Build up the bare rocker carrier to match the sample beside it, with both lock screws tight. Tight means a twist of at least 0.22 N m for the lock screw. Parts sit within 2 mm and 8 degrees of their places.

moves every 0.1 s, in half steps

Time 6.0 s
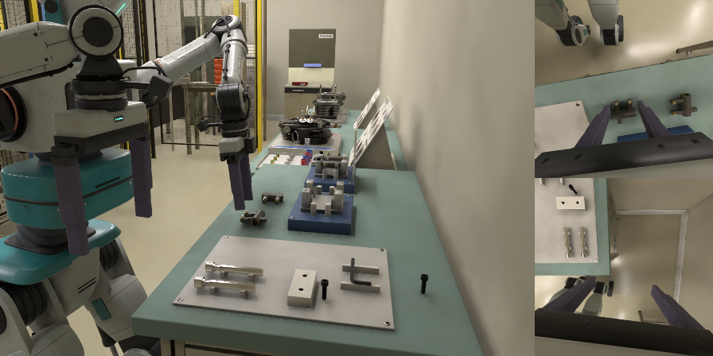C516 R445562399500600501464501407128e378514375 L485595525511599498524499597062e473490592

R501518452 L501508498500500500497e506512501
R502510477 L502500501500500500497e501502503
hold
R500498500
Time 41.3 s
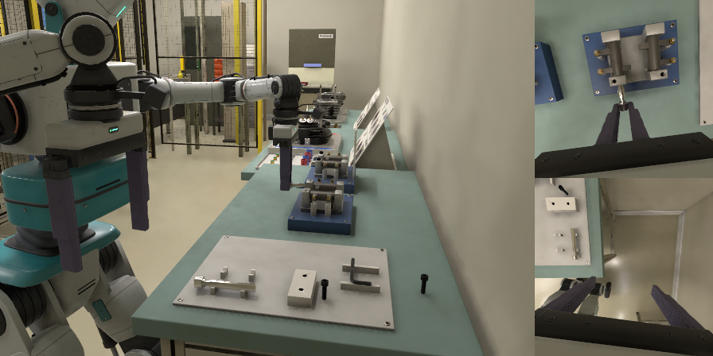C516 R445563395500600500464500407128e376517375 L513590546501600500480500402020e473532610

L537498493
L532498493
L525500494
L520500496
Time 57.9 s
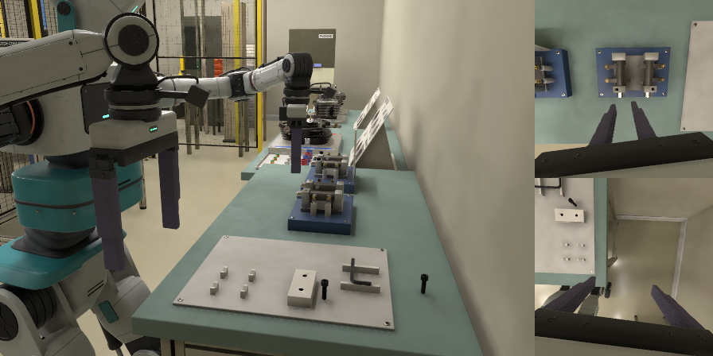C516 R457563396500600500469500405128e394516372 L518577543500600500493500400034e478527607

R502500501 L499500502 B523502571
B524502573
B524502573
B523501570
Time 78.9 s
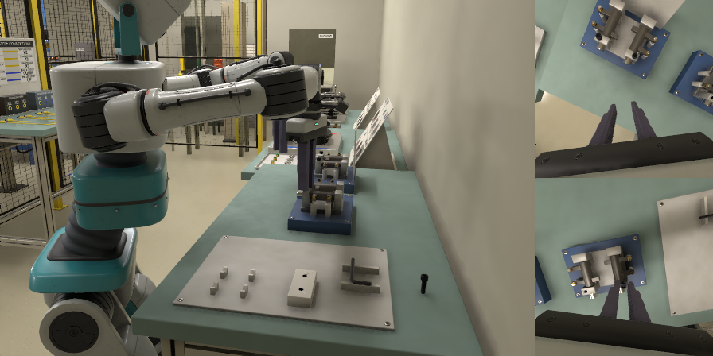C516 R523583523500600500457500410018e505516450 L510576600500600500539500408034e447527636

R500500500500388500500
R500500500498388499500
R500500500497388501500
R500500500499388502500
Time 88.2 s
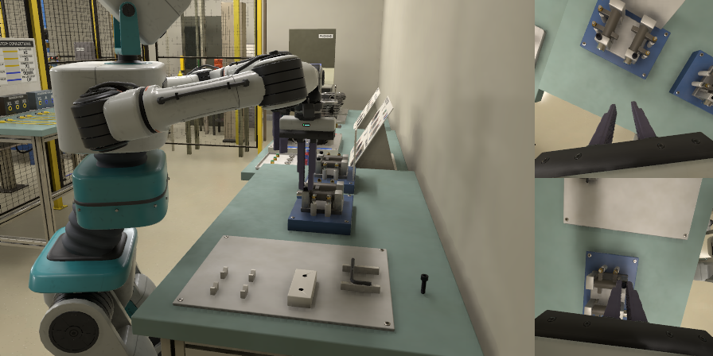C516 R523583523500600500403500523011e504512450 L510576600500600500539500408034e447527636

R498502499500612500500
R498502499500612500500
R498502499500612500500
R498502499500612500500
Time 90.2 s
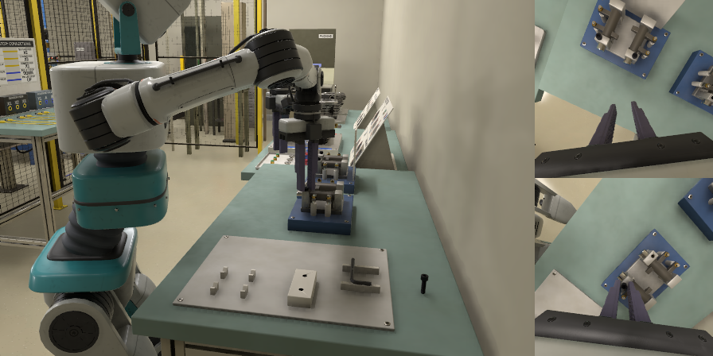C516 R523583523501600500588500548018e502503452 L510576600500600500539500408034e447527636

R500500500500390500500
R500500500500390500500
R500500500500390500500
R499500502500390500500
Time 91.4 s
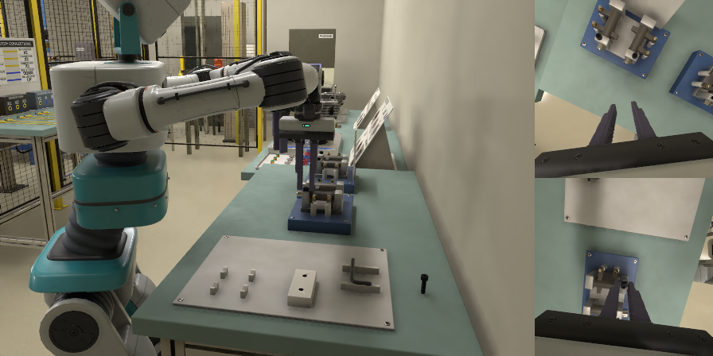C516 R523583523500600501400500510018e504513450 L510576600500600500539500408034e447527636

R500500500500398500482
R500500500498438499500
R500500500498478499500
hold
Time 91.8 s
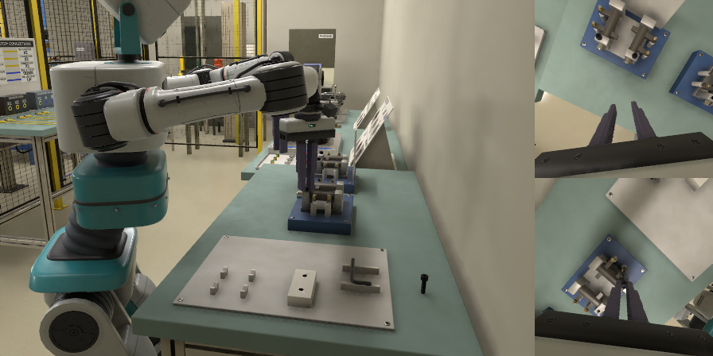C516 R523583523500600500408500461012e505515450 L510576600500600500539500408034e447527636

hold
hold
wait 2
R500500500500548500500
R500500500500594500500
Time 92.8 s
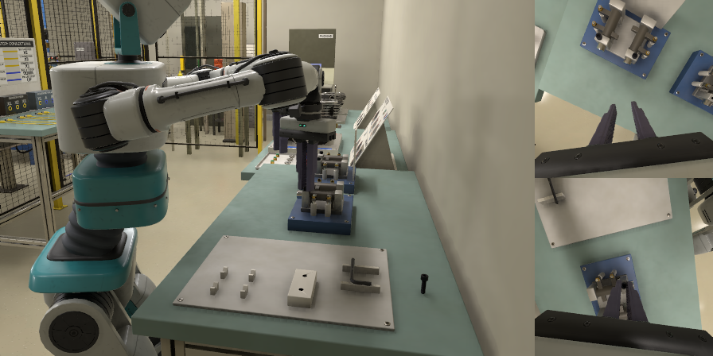C516 R523583523500600500423500564012e504512450 L510576600500600500539500408034e447527636

R498500499500610500500
R498500499500610500500e496484503
R498500499500610500500
R498500499500612500500
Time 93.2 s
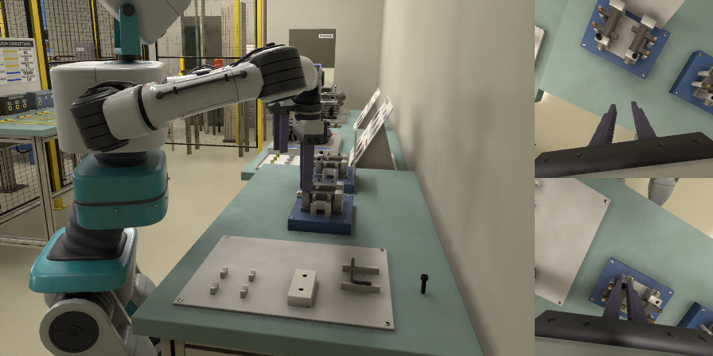C516 R523583523500600500497500600012e503509451 L510576600500600500539500408034e447527636

R498500499500612500500
R498500499499610502500
R498500499499610502500e494480508
R498500499500610500500
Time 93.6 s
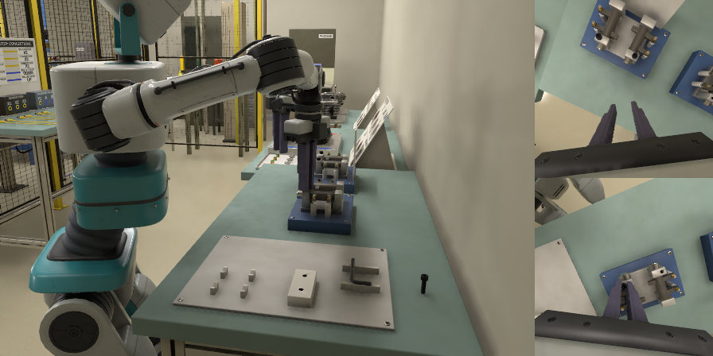C516 R523583523500600500573500568012e502505451 L510577600500600500539500408034e447527636

R498500499498610499500
R498500499499602502516
R498500499499564502500
hold
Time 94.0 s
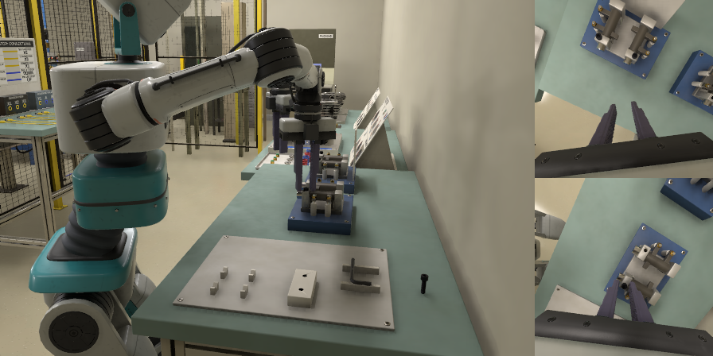C516 R523583523499600500599501515028e501502452 L510576600500600500539500408034e447527636

hold
R502500501500500500500
hold
R500500500
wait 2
R500500500500452500500
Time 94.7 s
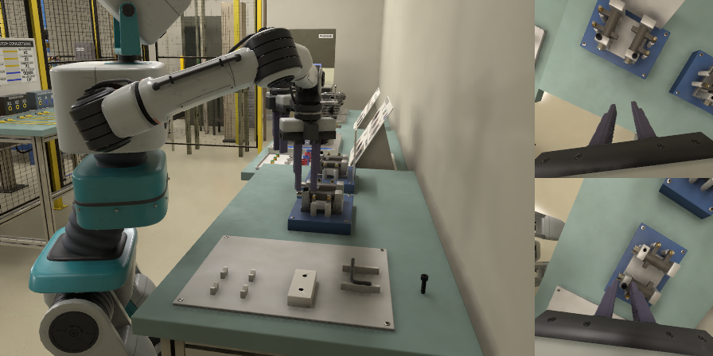C516 R523583523499600500599501515028e501502452 L510576600500600500539500408034e447527636

R500500500500402500497
R501500498500388500500
R500500500500388500500
R500500500500386500500
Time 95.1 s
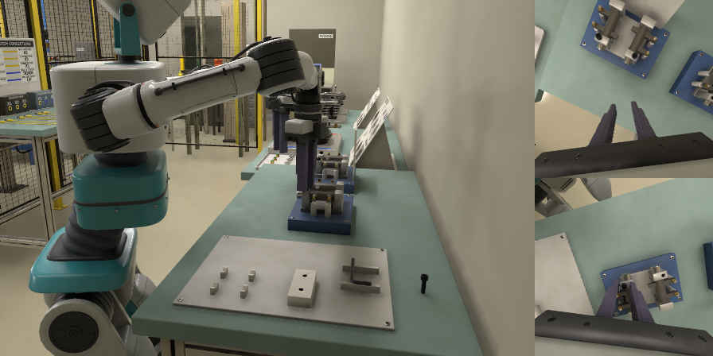C516 R523583523500600500549501587025e503506451 L510576600500600500539500408034e447527636

R502500501500386500497
R502500501498386499500
R500502500498386499500e503510499
R498500499500386500500
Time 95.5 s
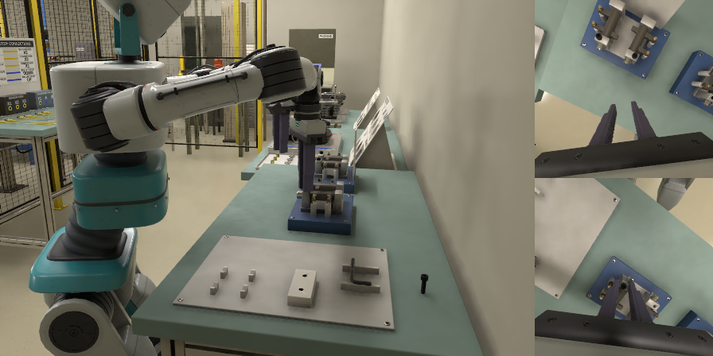C516 R523583523501600499464501593022e503509451 L510576600500600500539500408034e447527636

R501500498500388500496
R500500500500388500500
R502500501500394500482
R500500500499434502500
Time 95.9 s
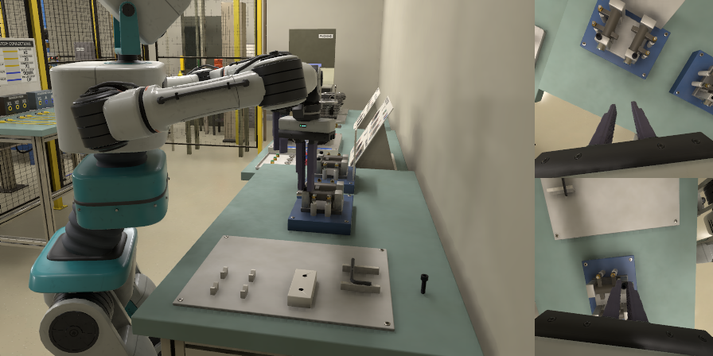C516 R523583523501600500408501540012e504512450 L510576600500600500539500408034e447527636

R500500500500478500500
hold
R500500500500500500500
hold
hold
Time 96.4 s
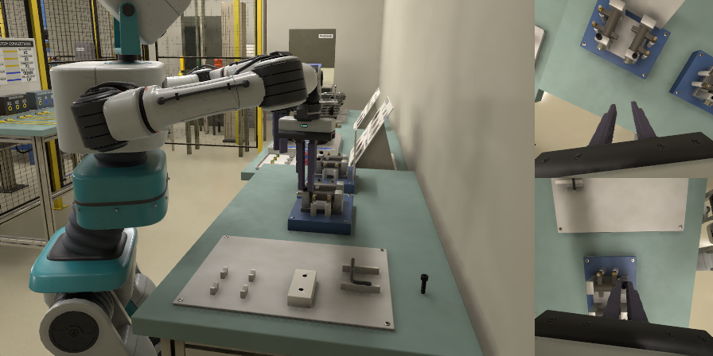C516 R523583523501600500407501536012e504513450 L510576600500600500539500408034e447527636

R500500500500548500500
R500500500500598500500e496486503
R500500500500614500500
R500500500500612500500
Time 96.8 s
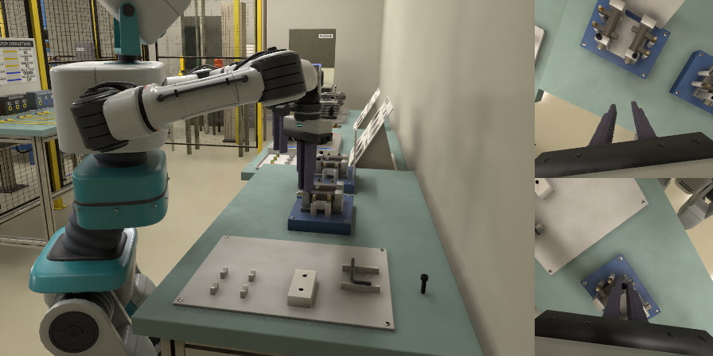C516 R523583523500600499451501587012e504511451 L510576600500600500539500408034e447527636

R500500500501612498500
R500500500499614497500e495480506
R500500500500616500500
R500500500500616500500
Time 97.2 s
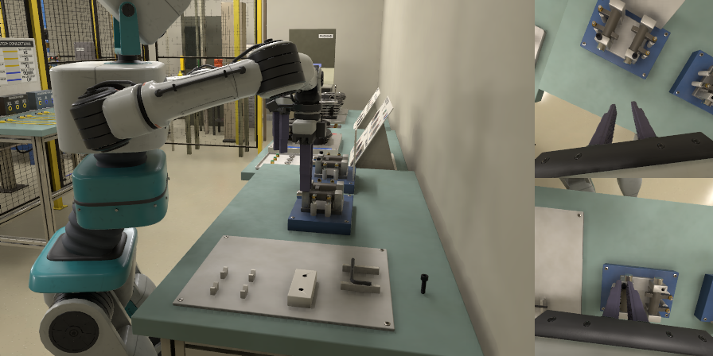C516 R523583523500600499525501597013e503507451 L510576600500600500539500408034e447527636

R501500498500614500500
R498500499500614500500
R498500499500614500500
R498500499500606500516
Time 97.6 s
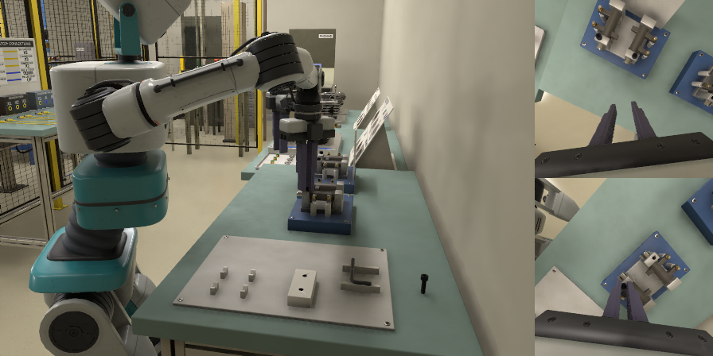C516 R523583523500600500594500534013e502504452 L510576600500600500539500408034e447527636

R498500499499566502500e495484506
R498500499499522502500
R500500500500504500500
hold
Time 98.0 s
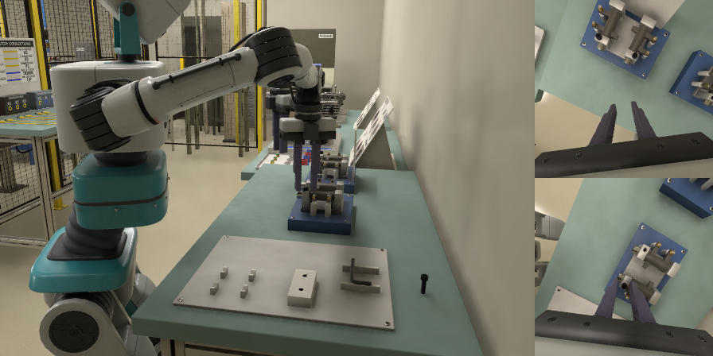C516 R523583523499600499599501515028e501502453 L510576600500600500539500408034e447527636

hold
R500480500
R501460498500498500500
R504450491500488500500
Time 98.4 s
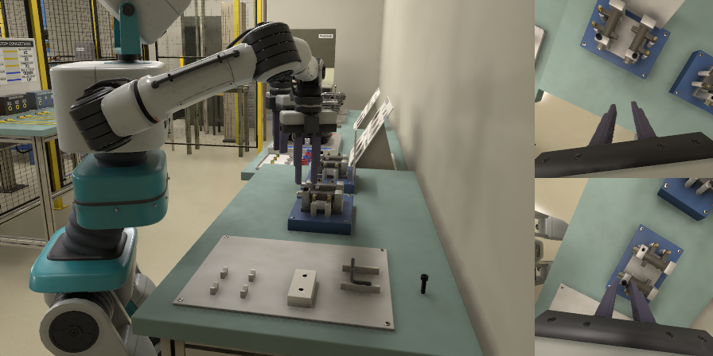C516 R523578522499600500599501517028e501500452 L510576600500600500539500408034e447527636

R510452483500472500500
R520460463500448500500
R529468445499424502500
R533478436499410502500
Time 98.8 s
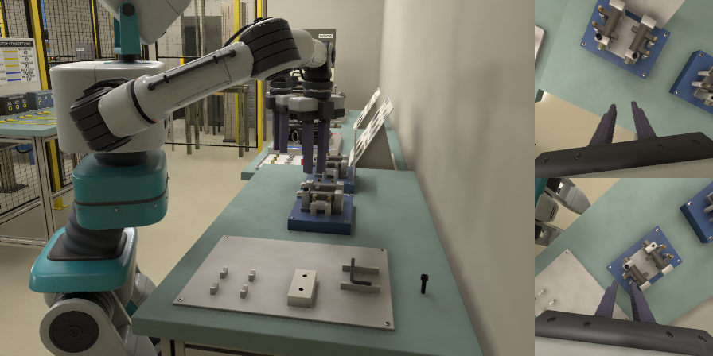C516 R528569513499600499581501559028e500499446 L510576600500600500539500408034e447527636

R537488433500404500500
R536494431500400500500
R536498431500400500500
R537502431500400500500
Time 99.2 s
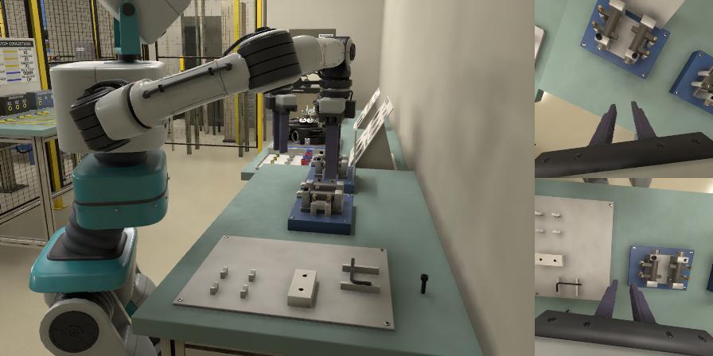C516 R536568498499600500518500598028e500503434 L510576600500600500539500408034e447527636

R538504430500400500500
R537506431500402500500
R536508431500402500500
R536510431500400500500e491512467
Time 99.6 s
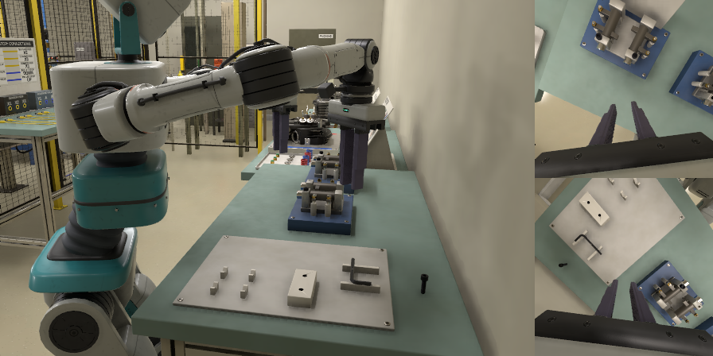C516 R545570482499600500446499584028e499508425 L510576600500600500539500408034e447527636

R537512431500400500500
R537512431500400500500
R537514431498400499500
R536516431498400499500
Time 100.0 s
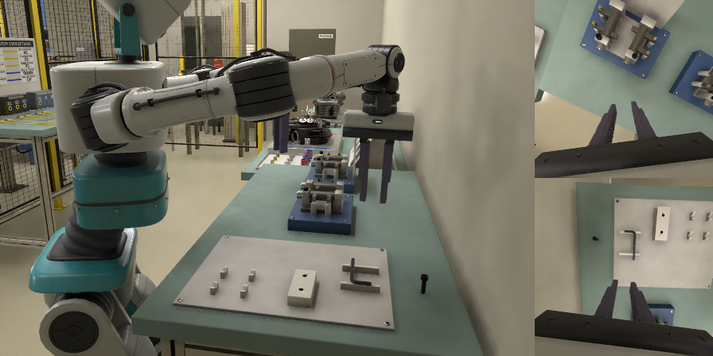C516 R553573467500600500403500523028e497512418 L510576600500600500539500408034e447527636

R536518431500400500500
R537522431500400500500
R538524430500400500500
R537526431500400500500
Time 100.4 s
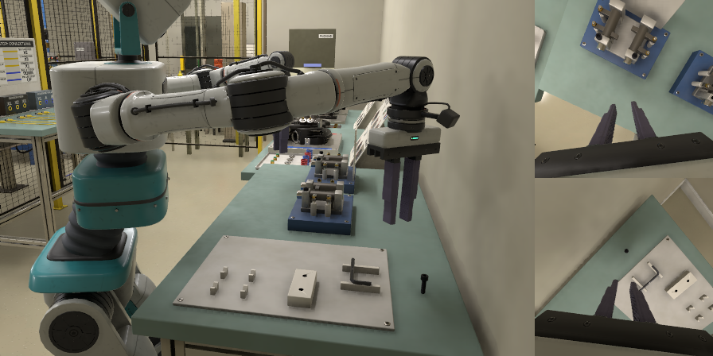C516 R560577453499600500409500457028e496516415 L510576600500600500539500408034e447527636

R537530431498402499500
R533536436498408499500
R530540443498418499500
R522540459501440498500
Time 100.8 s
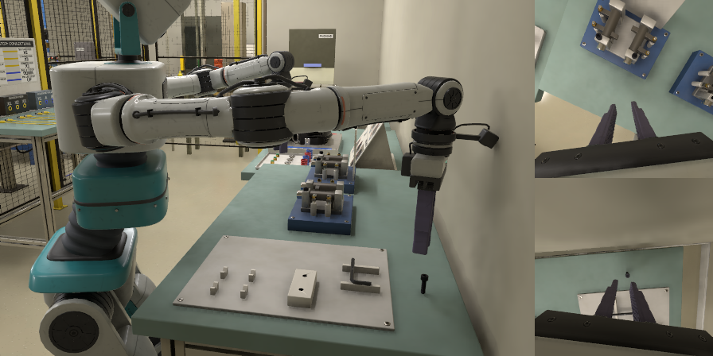C516 R568586438499600500463500407028e497521415 L510576600500600500539500408034e447527636

R513536477500464500500
R507520490498484499500
hold
hold
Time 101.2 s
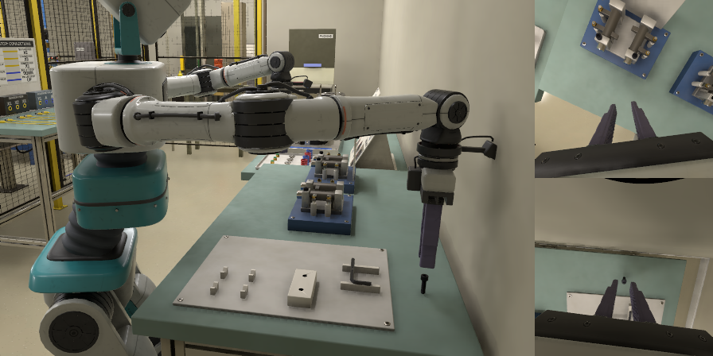C516 R569590436500600500473500404028e497523415 L510576600500600500539500408034e447527636

hold
hold
R500514500
R498526499
R498528499
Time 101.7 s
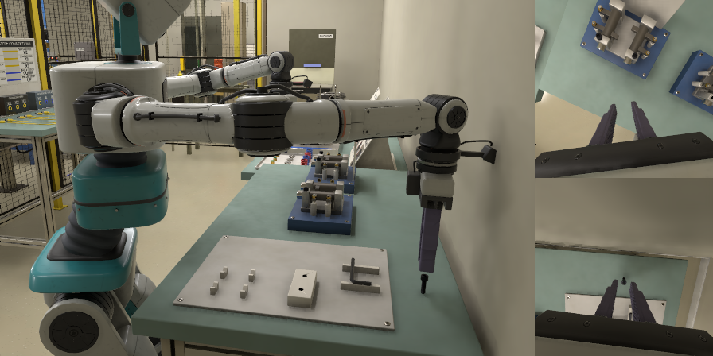C516 R569592436500600500473500404028e497525415 L510576600500600500539500408034e447527636

R500524500501502498500
R500522500
R500520500500500500500
R500512500
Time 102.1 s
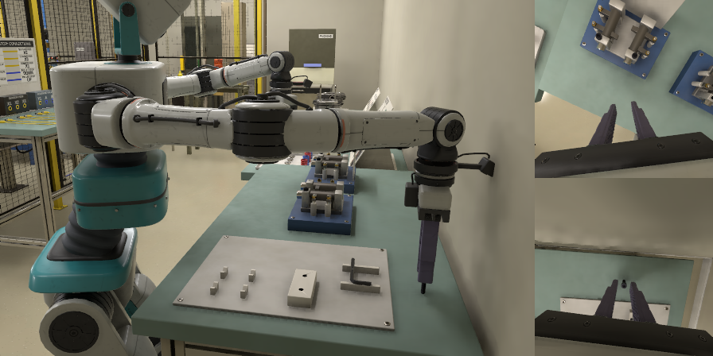C516 R569597436500600500472500404028e497527414 L510576599500600500539500408034e447527636

hold
hold
R500500500500500500472
hold
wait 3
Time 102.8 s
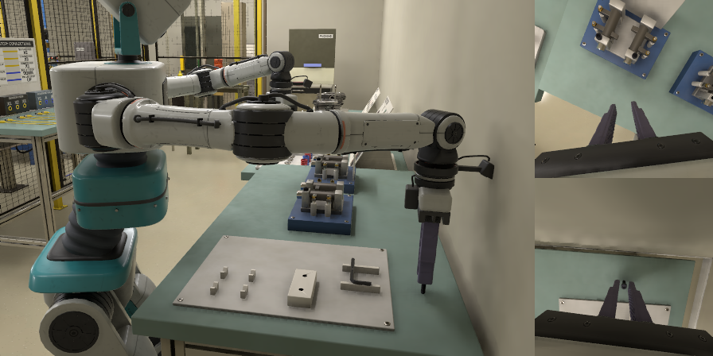C516 R569598436500600500472500404012e497527415 L510576600500600500539500408034e447527636

hold
hold
hold
R500480500e496486498 L497492521500504500500
R499458502e496476498 L492482545500510500500
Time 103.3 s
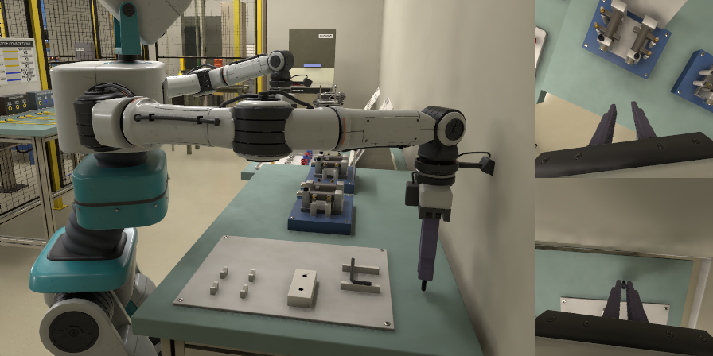C516 R569595436500600500472500404012e497526415 L510575603500600500537500407034e446527637

R495446511e499470502 L487470569500516500500
R490442526500498500500e497472501 L484462588500520500500
R480440555500494500500 L484458597500520500500
R471440579500490500500 L484462592500520500500
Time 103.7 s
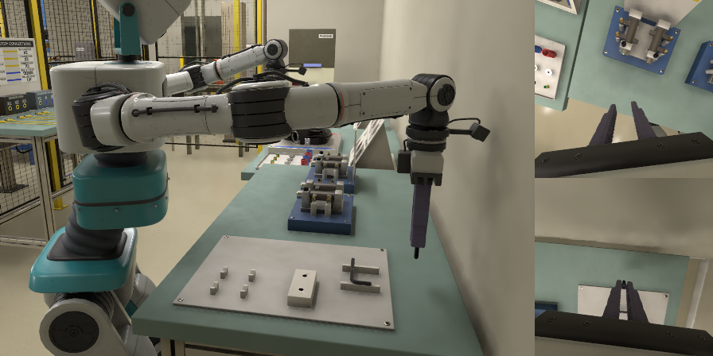C516 R566582445501600500475500403012e497520415 L506567622500600499523499403034e439525641

R465448596499490502500 L488472572500516500500
R460458605501490503500 L491480547503510499500
R460466607502488501500 L496490522
R459470609502488501500 L499498506502502501500
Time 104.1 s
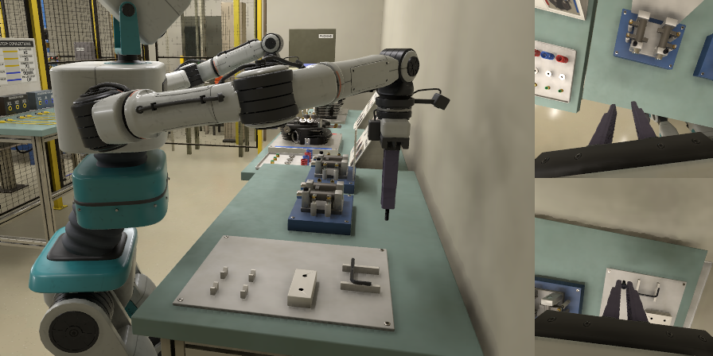C516 R557573468501600500484500401012e498515420 L504563631500600500517500401034e435524642

R458472611502488501500 L502500501
R458478611499488502500 L502500501500500500500
R460480612500488500500
R460484612502488501500e511480565
